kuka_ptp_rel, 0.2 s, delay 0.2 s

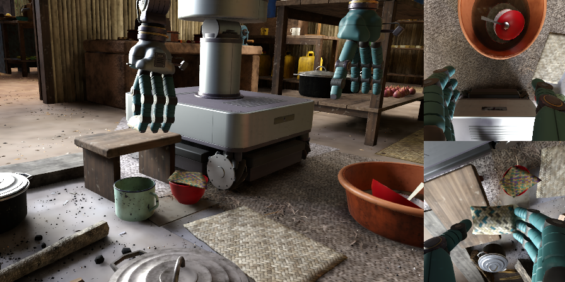R joints 41 97 -33 107 -17 -41 0, 108 -465 255, -2 -8 -100, 95 -30 1, 120, tips 0 -78 232, 37 65 235, 0 71 235, -37 68 235. L joints 3 91 6 89 87 -26 0, 552 0 366, 0 0 -100, 0 -100 0, 202, tips 0 120 232, 37 -117 234, 0 -117 234, -37 -117 234. Torso joints 24. Camera 1002 -1167 478, -64 73 -25, 74 67 3

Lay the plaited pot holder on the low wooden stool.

R: PTP_REL {A1 4.71, A2 0.66, A3 0.28, A4 -1.28, A5 -0.51, A6 -0.44, A7 1.95}
R: GRIP(105.0)
L: PTP_REL {A1 0.03, A2 0.05, A3 0.01, A4 -0.07, A5 0.06, A6 0.00, A7 -0.10}
